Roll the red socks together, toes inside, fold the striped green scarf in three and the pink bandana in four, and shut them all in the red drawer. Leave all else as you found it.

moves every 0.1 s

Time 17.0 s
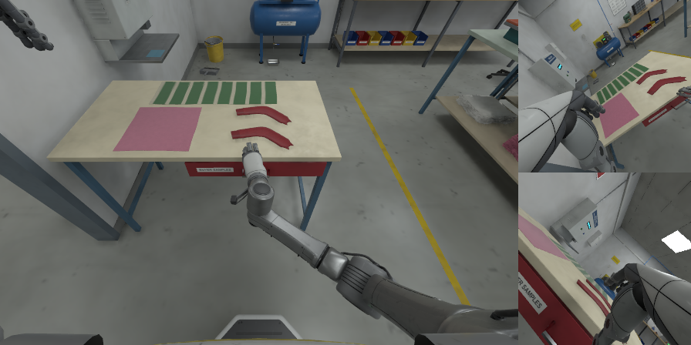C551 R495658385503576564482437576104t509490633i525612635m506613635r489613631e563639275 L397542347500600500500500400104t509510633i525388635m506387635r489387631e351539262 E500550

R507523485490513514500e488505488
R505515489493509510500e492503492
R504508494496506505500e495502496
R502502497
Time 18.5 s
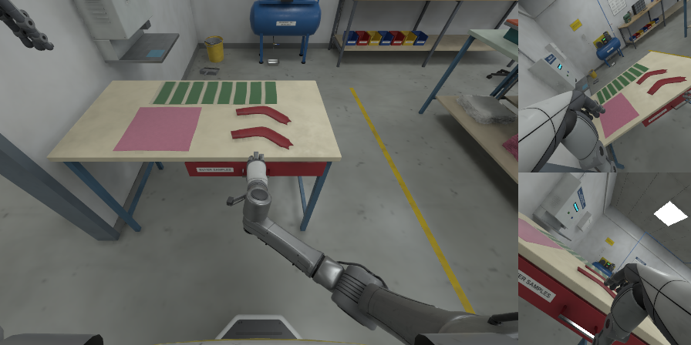C551 R497664381501582557500443582104t509490633i525612635m506613635r489613631e560641270 L397542347500600500500500400104t509510633i525388635m506387635r489387631e351539262 E500550

R501501501t501506501i500494501m500493500r500493500
R500502502t501509500i500491500m500490500r500491500
R500504503t502510500i500490500m500490500r500490500
R501506504t502509500i500491499m500490500r500490500
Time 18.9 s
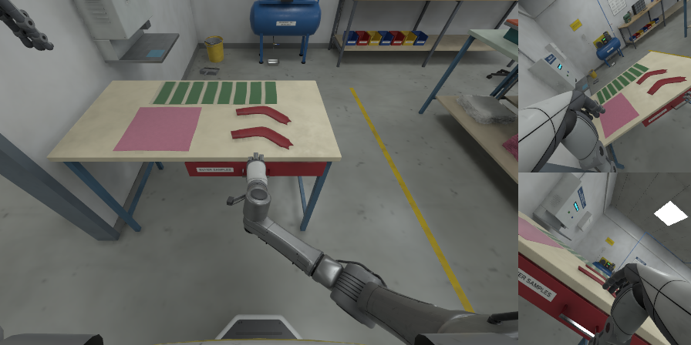C551 R496665382501582557500443582087t510500634i525602636m506603635r489603631e559641271 L397542347500600500500500400104t509510633i525388635m506387635r489387631e351539262 E500550

R501506504t502510500i500491500m500489500r500489500
R501506505t502510500i500490500m500489500r500489500
R501506505t502510500i500489500m500489500r500489500
R501507505t502510500i500489500m500489500r500489500
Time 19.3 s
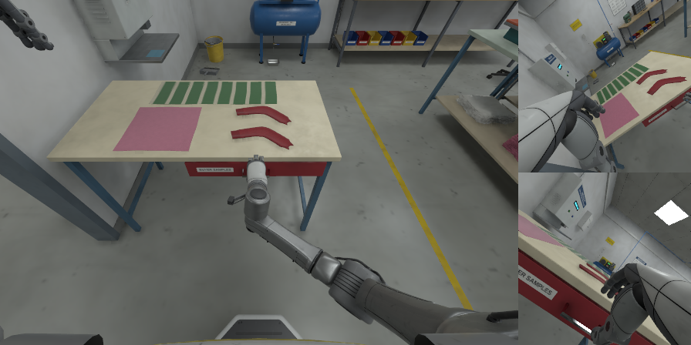C551 R496669385501582557500443582061t512512634i525589636m506589635r489589631e559640273 L397542347500600500500500400104t509510633i525388635m506387635r489387631e351539262 E500550

R501507504500499501500t502510500i500489500m500489500r500489500
R501508505t501509500i500495500m500495500r500495500
R501509506t500502500i500495500m500496500r500496500
R501513508t500502500
